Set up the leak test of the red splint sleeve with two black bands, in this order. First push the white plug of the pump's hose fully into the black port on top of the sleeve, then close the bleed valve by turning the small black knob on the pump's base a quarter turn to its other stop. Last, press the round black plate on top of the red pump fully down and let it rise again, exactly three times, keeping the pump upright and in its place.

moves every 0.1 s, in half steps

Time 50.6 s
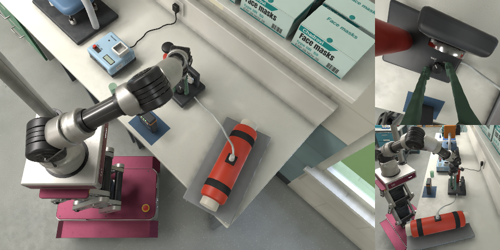C567 R497792417500600500597500477044e472672352

R496500500
R496498500
R496480502500496500500
R496456505502494499497
R494432506504500498500
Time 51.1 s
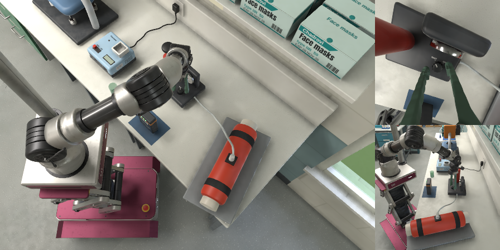C567 R497788418500600500598500479041e471670351

R494410506507508496493
R495404507512516493500
R496406509516524492493e479460461
R496410509519528490500e477460460
R494412510519526490493
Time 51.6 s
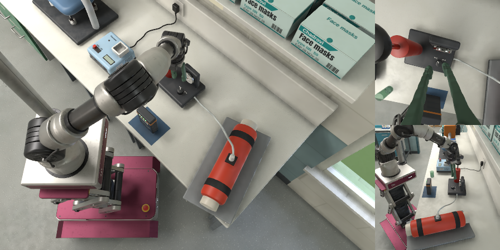C567 R496764420508599512593497463027e460652343

R494412510519526490500
R494410510519528490493
R491412514520528491500
R490416519520526491495
R480432540519524490500
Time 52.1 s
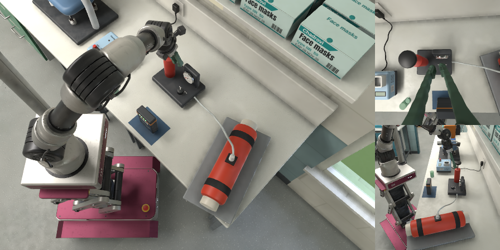C567 R495741423523594526580498440006e442636337

R465450562516522492494e480492531
R455474578512516493500e499506546
R453496579507510496500
R465512562504506498500
R475520538
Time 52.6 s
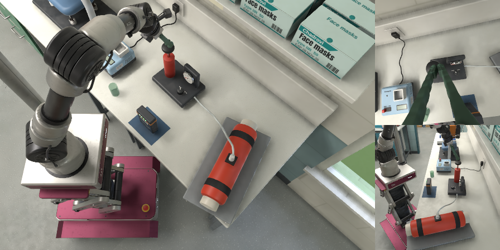C567 R486735441532590531571500430000e434632349

R486516516502500499500
R493506504502500499500
hold
hold
hold
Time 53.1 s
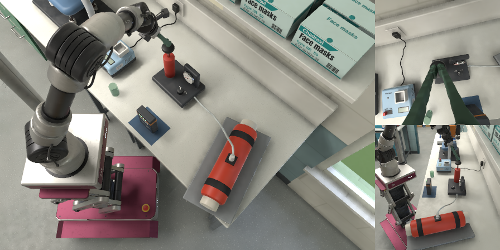C567 R485737443532589532571500429000e433633352

hold
R497500499
hold
hold
R493512504
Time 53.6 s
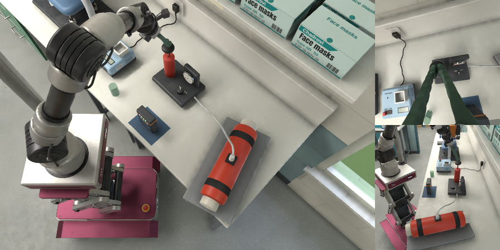C567 R485737443532589532571500429000e434633352

R492524506
R492534506
R495538503
R496542500
R496552500
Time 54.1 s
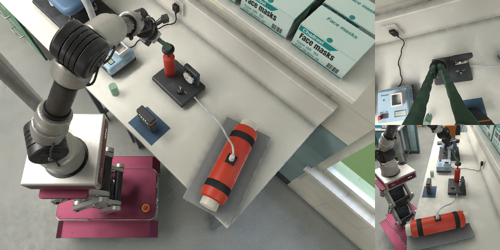C567 R484745444533589533571500429000e435635356

R496554500
R496548500
R494546501e548538513
R494544501e549538511
R493540499e546534510
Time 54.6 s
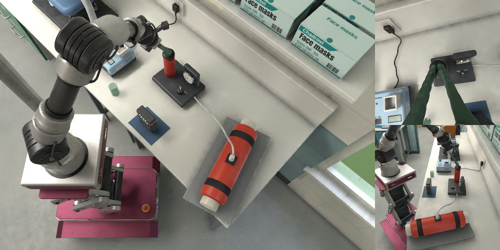C567 R485753444533588533571500429000e436637361

R493538499e542532512
R493538499e542534512
R493538499e541534510
R493542499e544534511
R493544499e544536511
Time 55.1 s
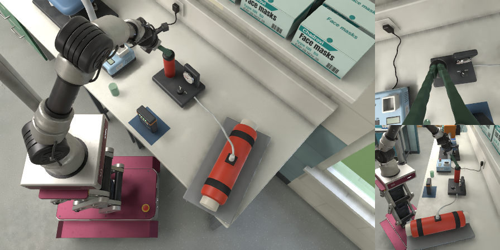C567 R485754444534588534571499429000e436637362

Re546536510
hold
hold
R494522501
R494498501
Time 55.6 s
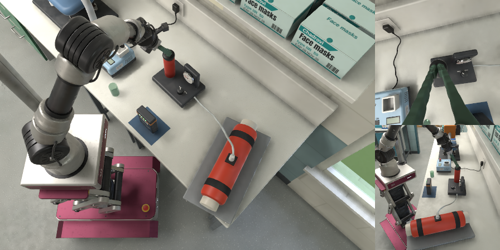C567 R485754444534588533571499429000e436637361

R496468500
R496450500
R496452500
R496454500
R496470500
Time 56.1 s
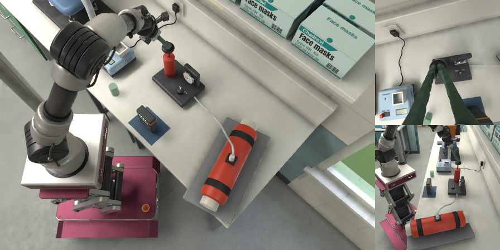C567 R484741444532589532571500429000e435634354

hold
R496514502
R496540502
R496552500
R496554500
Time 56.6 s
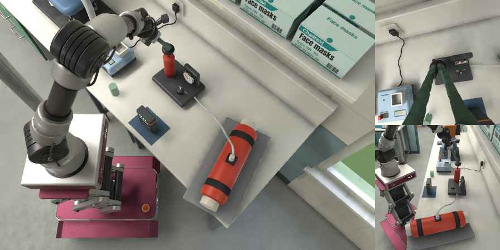C567 R484745444533589533571500429000e435635356

R496554500
R496550500
R496546500
R496542500
R496540500
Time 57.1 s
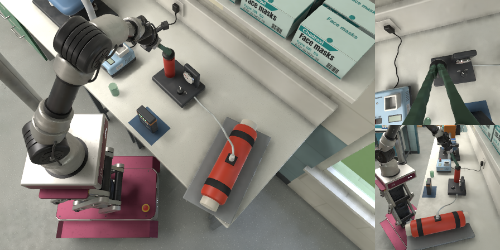C567 R484753444533588533571500429000e435637361

R496540500
R496538500
R496538500
R496542500
R496544500
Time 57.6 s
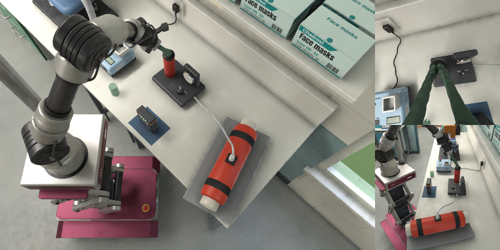C567 R484754444534588533571500429000e435637362

hold
R496540500
R496522500
R496498500e548524479
R496468500
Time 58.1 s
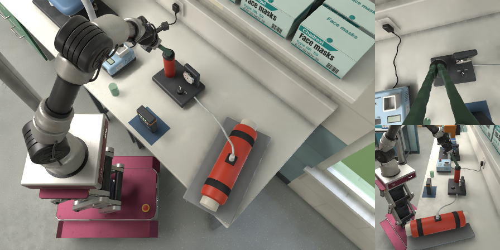C567 R484752444533589532571499429000e436637360

R496452500
R496450500
R496454500
R497470499
R498486501
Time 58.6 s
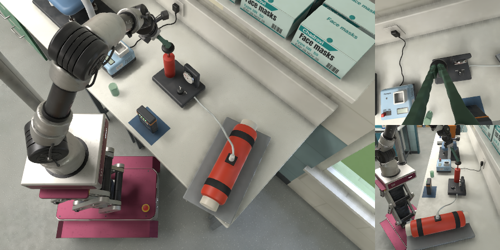C567 R484740444532589532571500429000e434634353

R496514502
R496540502
R496552500
R496554500
R496554500
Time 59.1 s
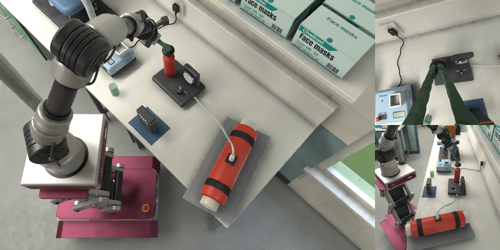C567 R484747444533589533571500429000e435635358

R496550500
R496546500
R496544500
R494540501
R494540501
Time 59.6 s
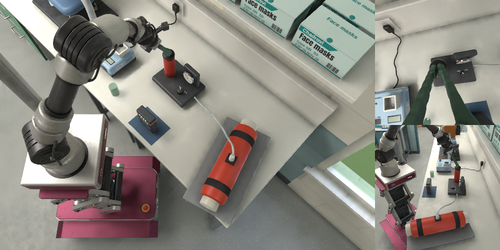C567 R484754444533588533571500429000e435637362

R494538501e551536507
R498502501500500500500
hold
hold
hold
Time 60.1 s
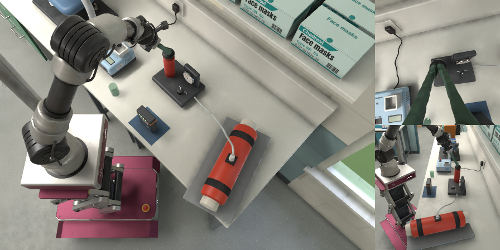C567 R484752444534588534571500429000e434636361

hold
R498518501
R499500503
R499478503497500504500
R502458504497500504500
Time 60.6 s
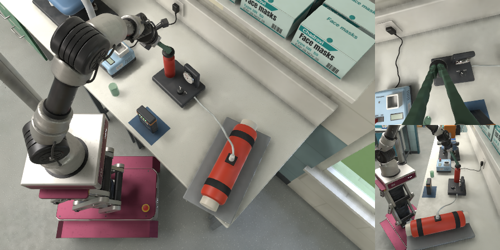C567 R484748444533589533571500429000e434635358

R500446500499500503521
R487436489500500500500
R472430472500500500540
R455434458502500499540
R447452451500500500540
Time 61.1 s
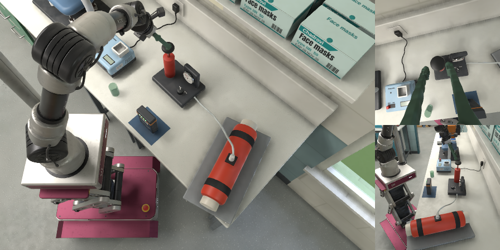C567 R479732438531589532571500429055e426628347

R453468459499500498540
R467478472500500500516
R484488486
R493496495
hold
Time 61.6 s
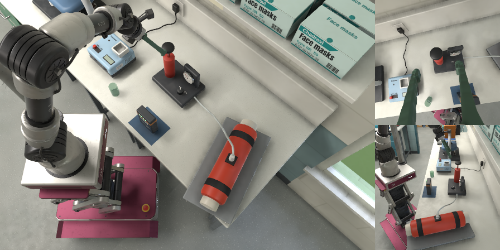C567 R473727431532589532571500429096e416623342

hold
hold
hold
hold
hold
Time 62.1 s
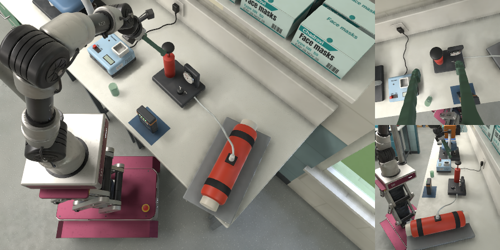C567 R473727432531589532571500429096e417623342

hold
hold
hold
hold
hold
hold
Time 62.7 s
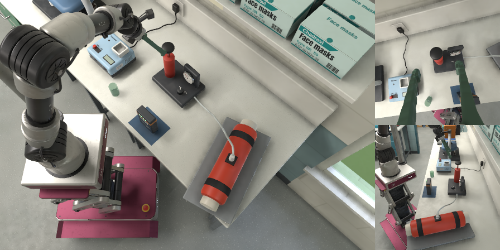C567 R473727431531589532571500429096e417623342

hold
hold
hold
hold
hold
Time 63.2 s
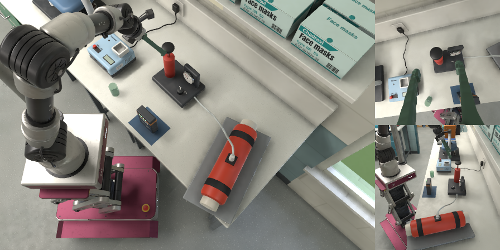C567 R473727432531589532571500429096e417623342

done
